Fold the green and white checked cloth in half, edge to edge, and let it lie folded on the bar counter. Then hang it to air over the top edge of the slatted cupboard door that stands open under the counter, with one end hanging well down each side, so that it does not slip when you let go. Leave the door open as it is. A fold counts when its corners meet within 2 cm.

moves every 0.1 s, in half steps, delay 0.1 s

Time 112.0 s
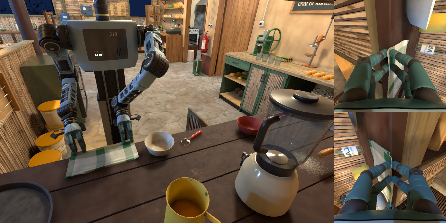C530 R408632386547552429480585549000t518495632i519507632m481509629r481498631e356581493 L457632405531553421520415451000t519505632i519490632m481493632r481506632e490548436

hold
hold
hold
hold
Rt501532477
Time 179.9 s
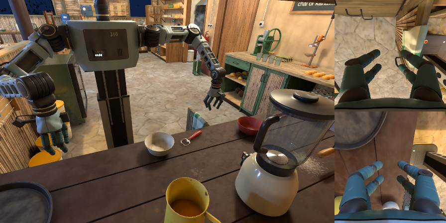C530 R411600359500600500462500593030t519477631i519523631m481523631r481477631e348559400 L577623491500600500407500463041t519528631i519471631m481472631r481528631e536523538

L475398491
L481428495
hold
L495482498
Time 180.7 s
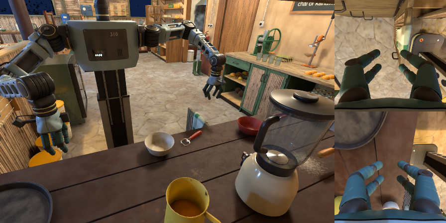C530 R411600359500600499462500593030t519477631i519523631m481523631r481477631e348559400 L574609490500600501407500463041t519528631i519471631m481472631r481528631e532519544

hold
hold
hold
hold
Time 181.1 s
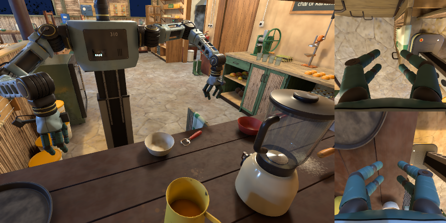C530 R411600359500600499462500593030t519477631i519523631m481523631r481477631e348559400 L574609490500600501407500463041t519528631i519471631m481472631r481528631e532519544

hold
hold
hold
hold
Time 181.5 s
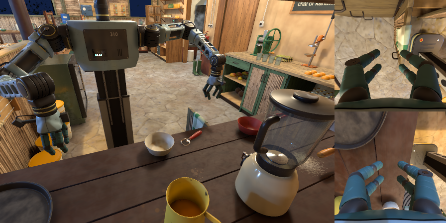C530 R411600359500600499462500593030t519477631i519523631m481523631r481477631e348559400 L574609490500600501407500463041t519528631i519471631m481472631r481528631e532519544

done
